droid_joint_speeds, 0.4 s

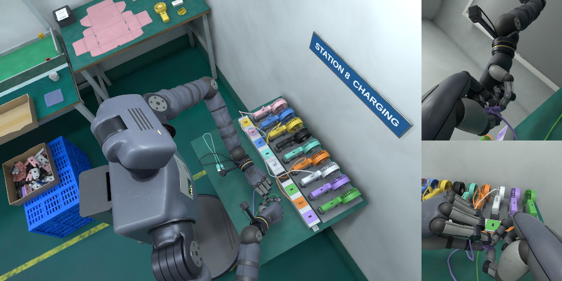R joints 14 48 -65 122 -7 -38 94, 387 -57 96, 8 57 -82, 99 6 13, 1, tips 18 35 107, 19 57 108, 7 45 63, -10 43 56, -22 42 51. L joints 49 37 -110 96 57 38 -23, 382 -44 113, 37 -75 -55, 0 59 -81, 4, tips 15 -33 124, 15 -61 125, 7 -43 74, -10 -41 66, -21 -39 60. Torso joints 814. Base. Camera 234 -307 1224, -1 47 -88, 96 -25 -14

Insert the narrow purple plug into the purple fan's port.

[0.00, 0.00, 0.00, 0.00, 0.00, 0.00, 0.00, 1.00, 0.000, 0.000, 0.000, 0.000, 0.000, 0.000, 0.000, 0.000, 0.000, 0.000, 0.000, 0.000, 0.000, 0.000, 0.000, 0.00, 0.00, 0.00, 0.00, 0.00, 0.00, 0.00, 1.00, 0.000, -0.015, -0.001, 0.001, 0.016, 0.001, 0.000, 0.000, 0.000, 0.000, 0.000, 0.000, 0.000, 0.000, 0.000, 0.000, 0.000, 0.000, 0.000]
